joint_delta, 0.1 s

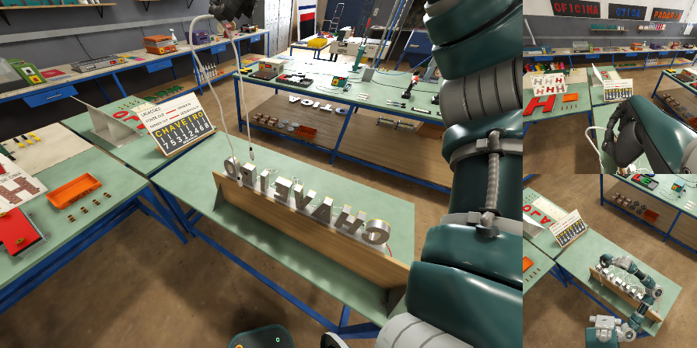R joints 117 40 -66 90 106 -80 57, 502 -22 764, -11 55 -83, 97 25 4, 0, tips 18 37 106, 19 51 108, 6 44 66, -10 42 59, -21 41 54. Torso joints 893. Base. Head -11 46. Camera 133 -20 795, 68 -14 -72, -20 -98 0

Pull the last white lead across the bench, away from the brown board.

Rt500503498i501496497m500500500r500500500l500500500 B500500500 E500500
